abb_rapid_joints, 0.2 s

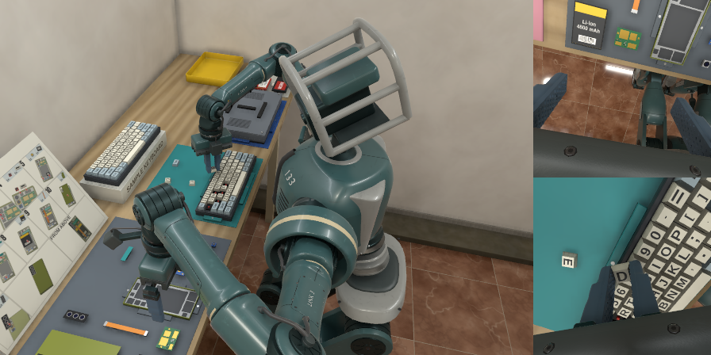R joints 114 51 -113 119 -79 80 -66, 392 -202 54, 0 0 -100, -77 -64 0, 18. L joints 10 111 18 125 -57 99 -141, 289 344 205, 0 0 -100, 0 -100 0, 110. Torso joints 263. Base. Camera 35 795 887, 14 -76 -64, -97 -22 4
T_ROB_R: MoveAbsJ [114.0,51.0,-113.0,119.0,-78.8,79.7,-65.8], vmax, fine, tool0;
T_ROB_R: g_MoveTo 17.5;
T_ROB_L: MoveAbsJ [9.7,111.0,17.8,124.6,-56.7,99.3,-141.1], vmax, fine, tool0;
T_ROB_L: g_MoveTo 110.0;
Set_torso [262.6];
Set_base [0.0,0.0,0.0];

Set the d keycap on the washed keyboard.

T_ROB_R: MoveAbsJ [112.9,46.5,-110.3,124.0,-78.9,78.9,-82.5], vmax, fine, tool0;
T_ROB_R: g_MoveTo 13.7;
Set_base [-0.1,-0.1,0.0];
